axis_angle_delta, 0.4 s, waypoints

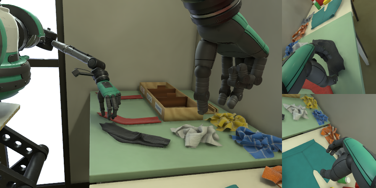R 503 -380 278, -1 1 -100, 89 45 0, 49, tips 15 15 125, 23 79 126, 6 79 126, -10 40 66, -22 39 59. L 375 181 53, 4 -9 -99, -41 91 -10, 49, tips 15 -14 125, 24 -78 126, 6 -78 125, -10 -40 66, -21 -39 60. Base. Camera 312 -685 377, 22 94 -26, 98 -21 4

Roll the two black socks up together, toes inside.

right position: 0.0 0.0 0.0; thumb: 0.0 0.0 0.0; middle: 0.0 0.0 0.0; ring: 0.0 0.0 0.0; little: 0.0 -0.1 -0.1
left position: 0.0 -0.1 -0.4; rotation: -0.91 -0.42 0.07 0.5; gripper: 3.5; thumb: 0.0 -0.6 0.0; index: 0.0 0.9 0.0; middle: 0.0 0.8 0.0; ring: 0.0 0.0 0.0; little: 0.1 0.0 0.0
base: 0.0 0.0 0.0
